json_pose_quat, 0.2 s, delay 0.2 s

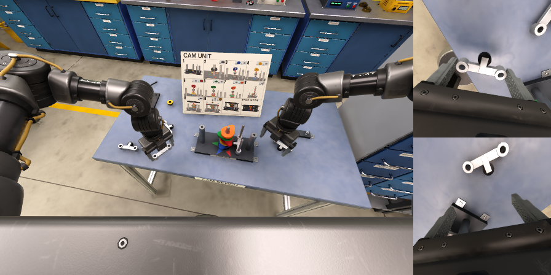R 471 -287 925, 0 0 -100, -78 -62 0, 110. L 440 191 920, 0 0 -100, 69 -72 0, 93. Base. Head 0 57. Camera 120 0 1522, 54 0 -84, 0 -100 0
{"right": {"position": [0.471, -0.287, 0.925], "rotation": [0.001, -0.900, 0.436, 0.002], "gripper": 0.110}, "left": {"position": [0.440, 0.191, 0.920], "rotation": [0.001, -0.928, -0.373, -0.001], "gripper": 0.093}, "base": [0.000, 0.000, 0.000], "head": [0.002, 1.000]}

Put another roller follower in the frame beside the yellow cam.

{"left": {"gripper": 0.081}, "base": [0.005, 0.000, -0.004]}
